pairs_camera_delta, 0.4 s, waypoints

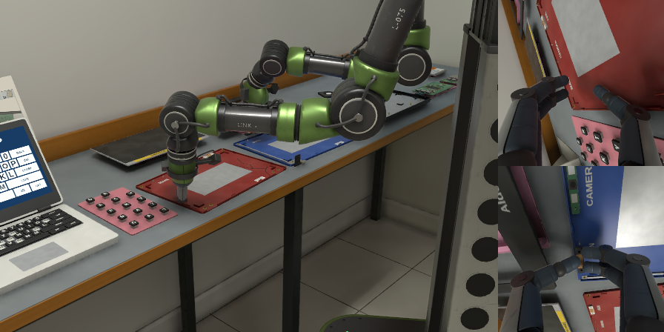R 12 -98 1710, -2 92 40, 70 30 -65, 1, tips 0 -9 129, 12 9 131, -12 9 132. L -161 33 1381, -16 30 94, 14 95 -28, 36, tips 0 27 145, 12 -26 146, -12 -26 146. Base. Camera 605, -1 -92 -39

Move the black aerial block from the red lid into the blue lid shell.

R: position x=+0 y=+2 z=+3 rotation rx=+0.3 ry=+0.2 rz=+0.0 grip=-1 thumb thumb_x=+0 thumb_y=+6 thumb_z=-4 index index_x=+0 index_y=-6 index_z=-3 middle middle_x=+0 middle_y=-3 middle_z=-1 | L: position x=+1 y=+9 z=+3 rotation rx=+0.6 ry=-0.5 rz=-0.4 grip=+28 thumb thumb_x=+0 thumb_y=+28 thumb_z=+1 index index_x=+0 index_y=+0 index_z=+0 middle middle_x=+0 middle_y=+0 middle_z=+0 | base forward=+0 left=+1 turn_left=+0.0
